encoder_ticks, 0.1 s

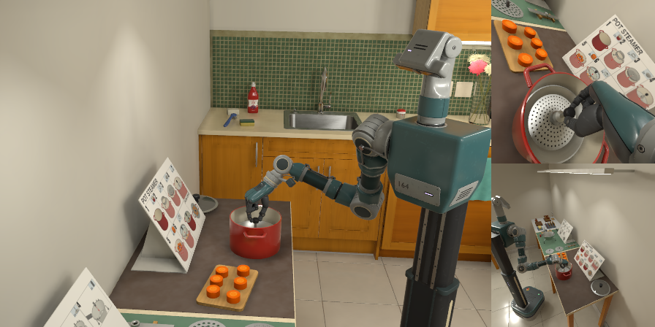R joints -28 14 74 106 57 -79 -42, 165 -567 115, 2 -3 -100, 96 -29 3, 7, tips 16 32 124, 16 63 125, 7 45 62, -10 43 56, -22 42 51. Torso joints 874. Base. Camera 1199 650 912, -59 -73 -34, -78 62 2
1733,2212,2889,3258,2701,1149,1567,7,16,32,124,16,63,125,7,45,62,-10,43,56,-22,42,51,874,0,0,2048

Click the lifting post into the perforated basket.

1735,2211,2886,3251,2700,1156,1561,0,21,70,104,23,25,104,7,45,62,-10,42,56,-22,42,51,874,0,0,2048
